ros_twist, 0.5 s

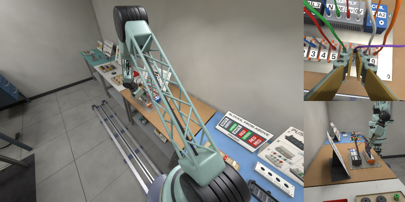R 862 -24 80, 16 -42 -89, -93 -36 0, 8. Base. Head -20 44. Camera 57 182 861, 67 -25 -70, -34 -94 0

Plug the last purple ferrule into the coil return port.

twist: {linear: {x: 0.001, y: 0.005, z: 0.014}, angular: {x: 0.01, y: 0.00, z: 0.00}}
gripper: {position: 0.019}
cmd_vel: {linear: {x: 0.000, y: 0.000}, angular: {z: 0.000}}
head: {pan: 0.00, tilt: 0.00}
